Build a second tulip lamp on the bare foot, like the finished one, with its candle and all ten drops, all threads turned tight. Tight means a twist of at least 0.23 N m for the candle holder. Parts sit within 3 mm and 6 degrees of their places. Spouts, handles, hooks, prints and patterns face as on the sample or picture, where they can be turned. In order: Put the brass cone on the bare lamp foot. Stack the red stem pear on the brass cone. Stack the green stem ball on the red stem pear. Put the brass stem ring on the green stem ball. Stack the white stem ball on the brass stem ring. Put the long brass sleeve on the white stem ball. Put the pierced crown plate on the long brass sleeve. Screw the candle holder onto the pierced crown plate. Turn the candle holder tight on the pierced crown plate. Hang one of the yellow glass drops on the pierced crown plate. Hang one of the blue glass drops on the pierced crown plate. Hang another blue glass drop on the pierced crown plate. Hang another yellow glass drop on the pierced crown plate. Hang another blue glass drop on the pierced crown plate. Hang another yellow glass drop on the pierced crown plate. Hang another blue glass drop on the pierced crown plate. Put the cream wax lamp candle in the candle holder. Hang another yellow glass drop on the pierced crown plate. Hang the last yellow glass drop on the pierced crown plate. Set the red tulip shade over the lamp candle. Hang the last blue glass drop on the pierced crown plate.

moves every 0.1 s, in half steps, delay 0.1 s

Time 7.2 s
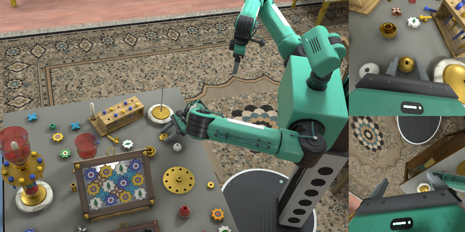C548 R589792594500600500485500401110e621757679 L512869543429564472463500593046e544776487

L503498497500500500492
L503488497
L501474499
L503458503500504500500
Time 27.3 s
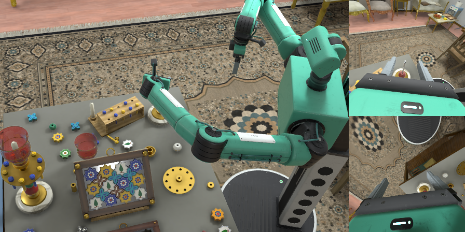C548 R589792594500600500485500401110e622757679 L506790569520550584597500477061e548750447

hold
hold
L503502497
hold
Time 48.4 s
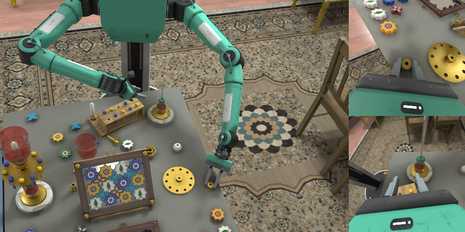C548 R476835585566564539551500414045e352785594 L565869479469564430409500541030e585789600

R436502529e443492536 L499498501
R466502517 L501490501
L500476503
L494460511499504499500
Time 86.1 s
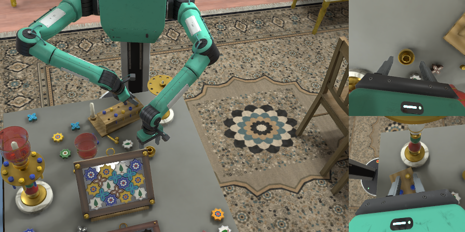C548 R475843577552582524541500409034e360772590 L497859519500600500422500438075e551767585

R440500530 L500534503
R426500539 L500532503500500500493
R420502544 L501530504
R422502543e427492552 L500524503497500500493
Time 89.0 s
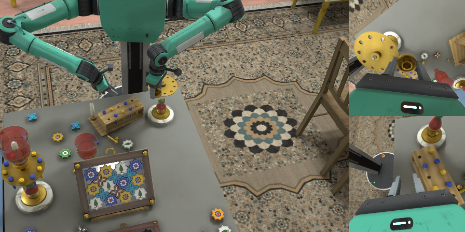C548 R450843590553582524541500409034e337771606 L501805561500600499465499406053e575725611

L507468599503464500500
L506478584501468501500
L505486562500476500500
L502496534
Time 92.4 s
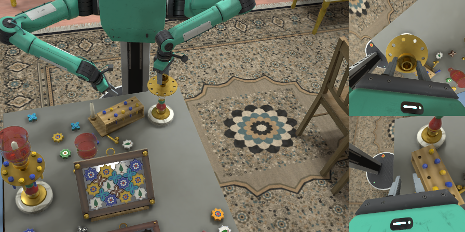C548 R450843590553582524541500409034e337772606 L507808579500600500437500422053e587727619

L499502501500612500500
L499502501499610499500
L499502501499608499500e509526489
L499502501500610497500
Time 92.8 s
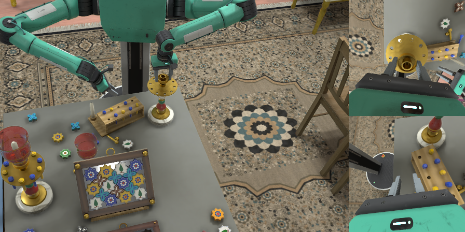C548 R451843590552582524541500409034e337771606 L508808579499600500400499493053e590734617

L499502501500612497500
L499502501499610499500e503522492
L497502503499610499500
L497502503499610499500
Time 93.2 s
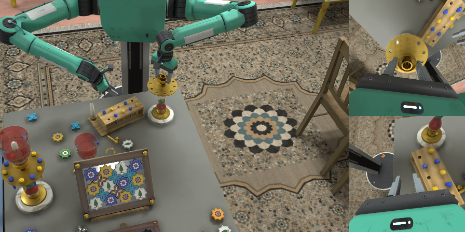C548 R451844590552582524541500409034e337772606 L508808579499600500427499568053e592739615

R499500501 L497502503497610497500e500518492
L497502503497610497500
L497502503497610497500e500514492
L497502503497610497500
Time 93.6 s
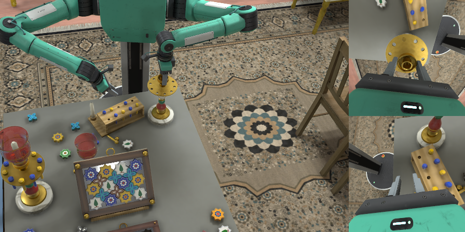C548 R451843590552582524541500409034e337771606 L508808579499600501499499600053e594744613

L497502503497612497500
L497502503497612500500e500516494
L497502503497612500500
L497500503497612500500
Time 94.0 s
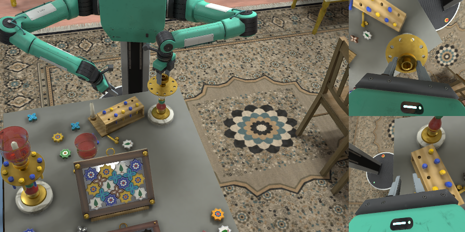C548 R450843590552582524541500409034e337771606 L508808579500600501580500560053e594748612

L497500503497610500500e497514494
L497500503497608500500
L497500503497610500500
L497500503497608500500e501514496
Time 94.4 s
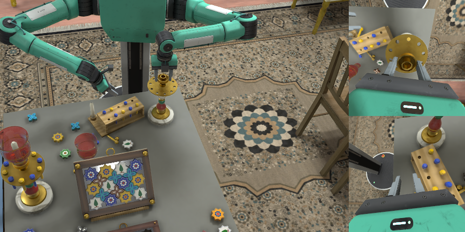C548 R450843590552582524541500409034e337771606 L508808579500600501600500494053e594753611

L497500503497594500500
L497500503497570500500
L497500503499540501500
hold
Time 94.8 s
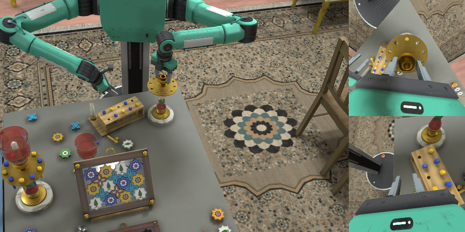C548 R450843590552582524541500409034e337771606 L508808579500600500577500436053e595755610

hold
hold
L497500503499500501510
hold
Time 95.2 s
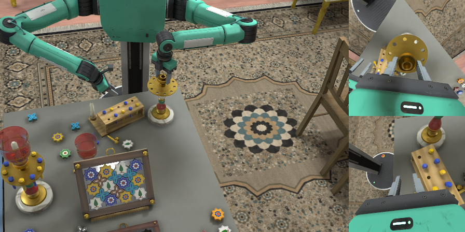C548 R451843590552582524541500409034e337771606 L508808579500600500576500435055e595755610

hold
L500502503
L500502503500492500500
L500502503500476500500
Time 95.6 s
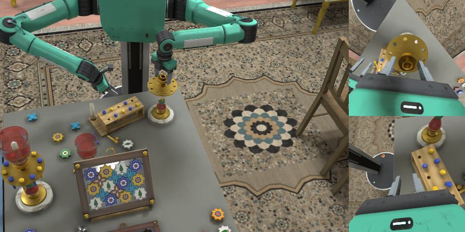C548 R450843590553582524541500409034e337771606 L507808579499600500577500436063e595755610

L499500501500448500500e497484503
L499500501500416500500
L500500503500398500500e496478504
L500500503500392500500
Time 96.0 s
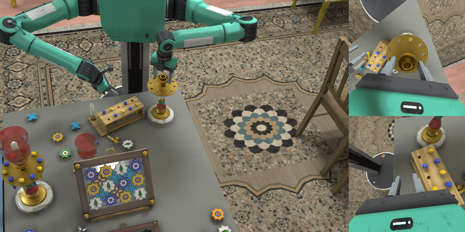C548 R450843590553582524541500409034e337771606 L507808579500600500599500487063e595752611

L500502503500390500500
L499502501499390501500e497480506
L499502501499390501500
L500500503500390500500e494476506
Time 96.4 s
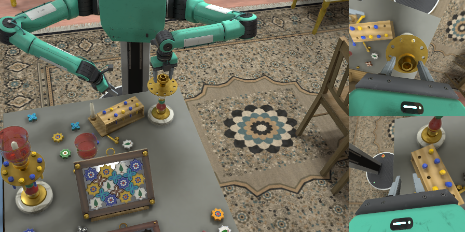C548 R450843590552582524541500409034e337771606 L507808579500600500583500555063e594748612

L500500503500388500500
L499500501499390501500e494476506
L499502501499392501500
L500502503499390501500e493474507
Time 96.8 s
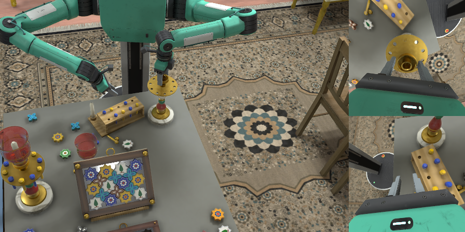C548 R450843590553582524541500409034e337771606 L507808579500600500516500599063e593744613

L499500501499390501500
L499500501500390500500
L500502503500390500500e490474507
L500502503499392501500
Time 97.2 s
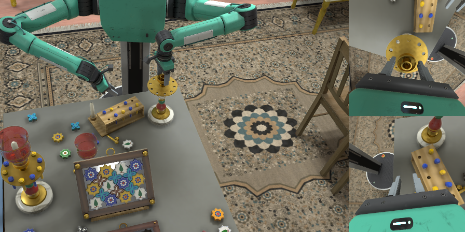C548 R450843590552582524541500409034e337771606 L507808579500600500439500579063e592739615

L500500503499392501500
L500500503500388500500e489470508
L499500501500390500500
L499500501499392501500
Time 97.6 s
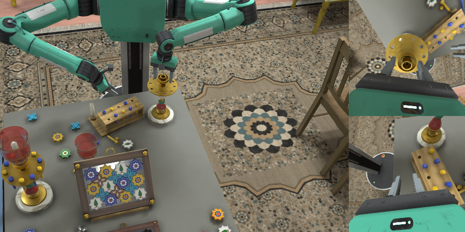C548 R450843590553582524541500409034e337772606 L507808579500600500400500499063e590733617

L499502501499390501500e487470510
L500502503500390500500
L499500501500390500500
L499500501499390501500e483466511
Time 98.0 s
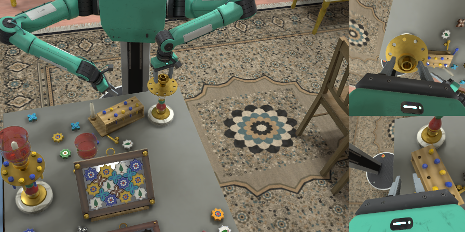C548 R450843590553582524541500409034e337772606 L507808579500600500425500434063e587727619

L500500503499398501500
L500500503500416500500
L500502503500444500500
L499502501500476500500
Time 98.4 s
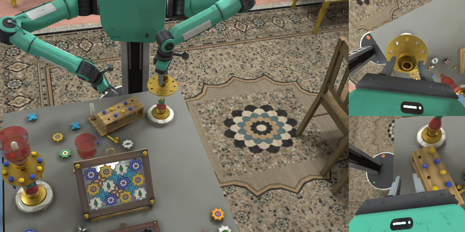C548 R450843590553582524541500409034e337771606 L507808579500600500487500401063e585722621

hold
hold
L500500503500500500493
hold
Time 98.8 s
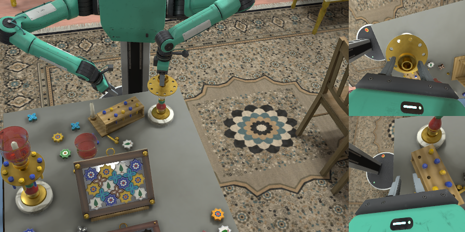C548 R450843590553582524541500409034e337771606 L507808579500600500489500401063e584721621

L499502501500500500493
L499502501
L500502503499500501493
hold
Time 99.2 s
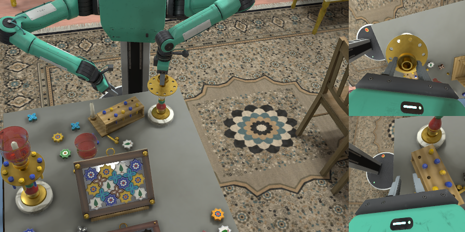C548 R450843590553582524541500409034e337771606 L507808579500600500489500401053e584722621

L500502503500510500493
L500504503500526500500
L499504501500550500500e504512496
L499504501500578500500
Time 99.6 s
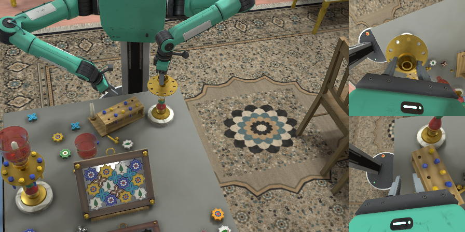C548 R450843590553582524541500409034e337771606 L507808579500600500470500404053e585723620

L499504501499598499500
L500504503499606499500
L499504501499606499500e511526489
L499504501499606499500
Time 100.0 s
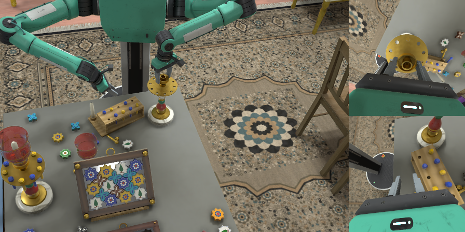C548 R450843590553582524541500409034e337772606 L508808579500600500413500450053e589730618

L499504501499604499500
L499504501499604499500e507522490
L499504501499606499500
L499504501499608499500
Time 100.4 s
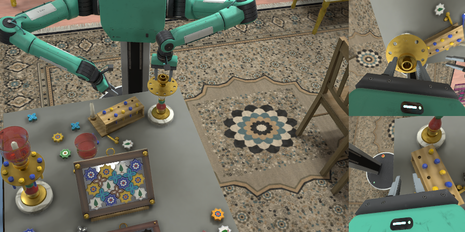C548 R450843590553582524541500409034e337771606 L508808579499600500403499526053e591735616

L499504501499604499500e503520492
L497504503499604499500
L497504503499604499500
L497504503499606499500e500518492
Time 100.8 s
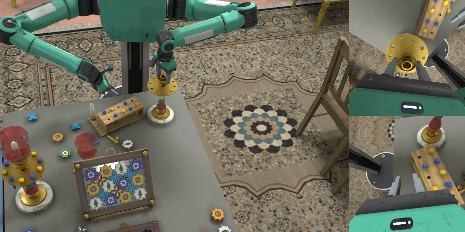C548 R451843590552582524541500409034e337771606 L508808579499600501449499586053e593741614

L497504503497606497500
L497504503497604497500
L497504503499606499500e500518492
L497504503499608499500
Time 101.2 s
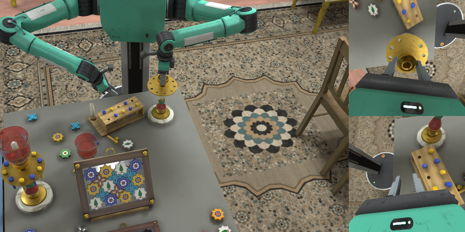C548 R451843590552582524541500409034e337771606 L508808579500600501533499594053e594745613

L497504503497604500500
L497504503497606500500e500514494
L497504503497606500500
L497502503497606500500
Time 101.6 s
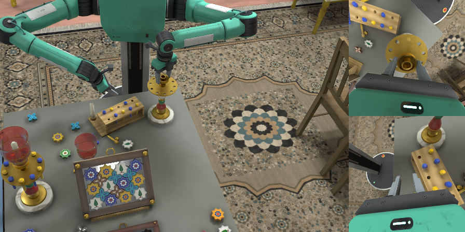C548 R450843590552582524541500409034e337771606 L508808579500600501585500552053e594749612

L497502503497604500500e501516496
L497502503497606500500
L497502503497604500500
L497502503497604500500e503512497
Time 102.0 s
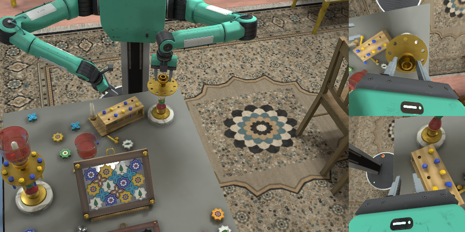C548 R450843590552582524541500409034e337772606 L508808579500600500595500468053e595753611

L497502503499596501500
L497502503500580500500
L497502503500556500500
L497502503500526500500
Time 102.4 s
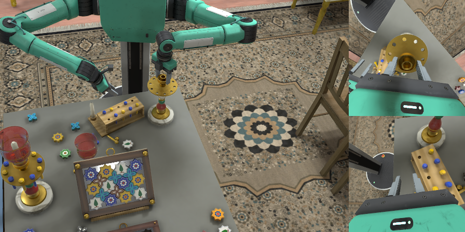C548 R450843590552582524541500409034e337771606 L508808579500600500569500427053e595756610

hold
hold
L499502504500500500511
hold
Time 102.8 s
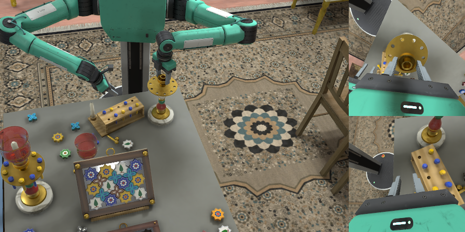C548 R450843590552582524541500409034e337771606 L508808579500600500566500425064e595756610

hold
L499502501
L499502501500498500500
L499502501500484500500
L499500501500464500500e496486501
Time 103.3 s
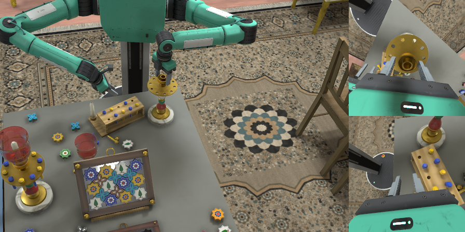C548 R450843590553582524541500409034e337771606 L507808579500600500570500428064e595756610

L500500503499434501500
L500500503497410500500
L500502503500398500500e499480504
L499500501500396500500
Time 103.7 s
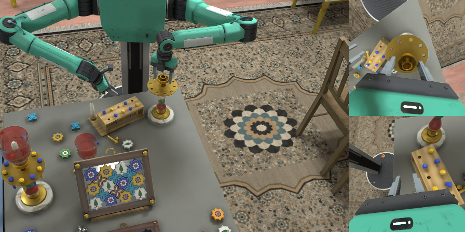C548 R450843590553582524541500409034e337771606 L507808579500600500599500490064e595753611

L499500501499394501500
L500502503499394501500e497480506
L500500503499394501500
L499500501500396500500
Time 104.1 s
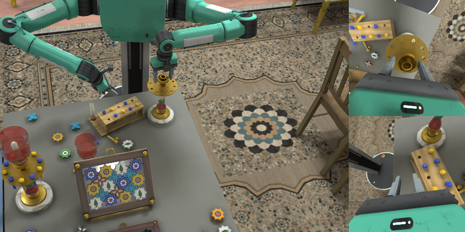C548 R450843590552582524541500409034e337771606 L507808579500600499583500555064e594749612

L499502501501396501500e494478506
L499502501500396503500
L500500503499396501500
L500500503500394500500e496480504
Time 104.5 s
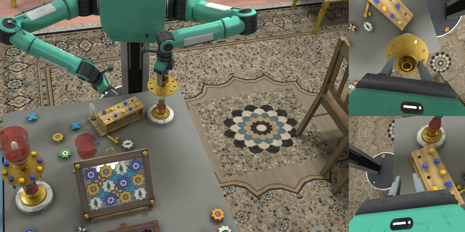C548 R450843590552582524541500409034e337772606 L507808579500600500521500598064e594745613

L499502501500396500500
L499500501499396501500e491476506
L500502503500396500500
L500500503500396500500e491472508
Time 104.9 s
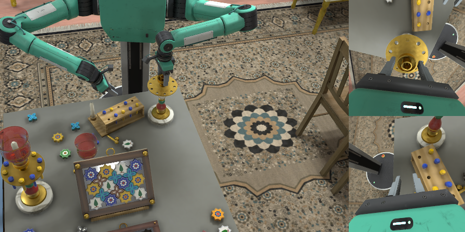C548 R450843590553582524541500409034e337771606 L507808579500600500446500584064e592740614

L499502501499396501500
L499500501499396501500
L500500503500396500500e490474507
L500500503500394500500
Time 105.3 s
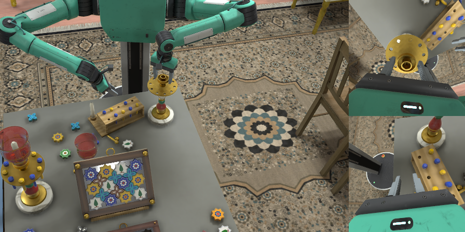C548 R450843590552582524541500409034e337772606 L508808579500600500403500522064e591735616

L499500501500396500500
L499502501500396500500e486470508
L499502501499394501500
L500500503499396501500
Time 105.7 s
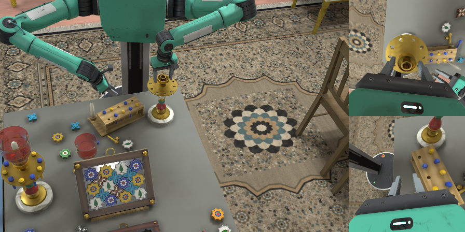C548 R450843590553582524541500409034e337772606 L507808579500600500415499447064e588729618

L500500503500398500500e484468510
L500502503500398500500
L499502501500410500500
L500502503500432500500
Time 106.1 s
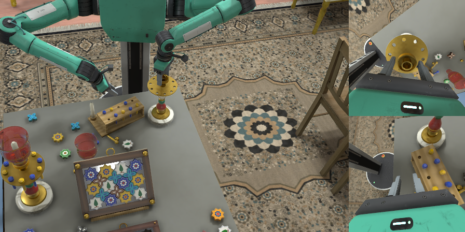C548 R450843590553582524541500409034e337771606 L507808579500600500478500402064e585723620

L500500503500462500500
L499500501500486500500
hold
L500502503500500500493
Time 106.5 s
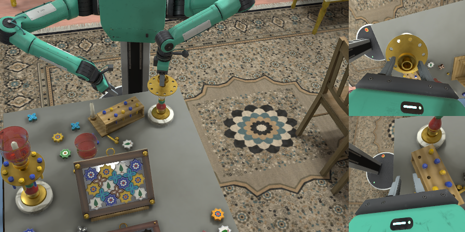C548 R450843590553582524541500409034e337771606 L507808579500600500490500401064e584722620

hold
L500502503500502500493
hold
L500502503500500500493
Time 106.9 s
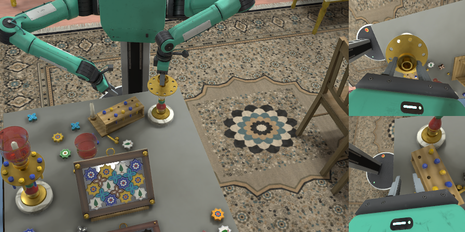C548 R450843590553582524541500409034e337771606 L507808579500600500489500401053e585722620

hold
L500502503500502500493
L500502503500516500500
L500504503500536500500
